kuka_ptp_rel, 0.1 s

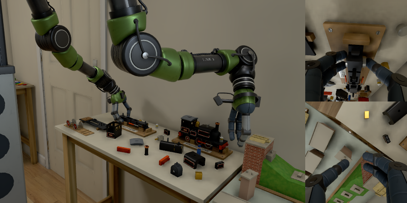R joints 24 8 85 -37 -109 -71, 427 -442 168, 0 0 -100, 77 64 0, 25, tips 0 -22 145, 12 20 147, -12 20 147. L joints 11 18 44 52 -36 139, 576 213 34, -3 -41 -91, 100 -5 -1, 33, tips 0 25 146, 12 -25 146, -12 -25 146. Torso joints 816. Base. Camera -269 -682 452, 74 62 -25, 65 -76 4

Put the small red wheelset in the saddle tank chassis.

R: GRIP(25.2)
L: PTP_REL {A1 -0.01, A2 -0.20, A3 0.52, A4 -0.35, A5 -0.19, A6 0.44}
L: GRIP(36.4)
L: SET_thumb({thumb_x 0.0, thumb_y 1.3, thumb_z 0.1})
L: SET_index({index_x 0.0, index_y -1.3, index_z 0.1})
L: SET_middle({middle_x 0.0, middle_y -1.4, middle_z 0.1})
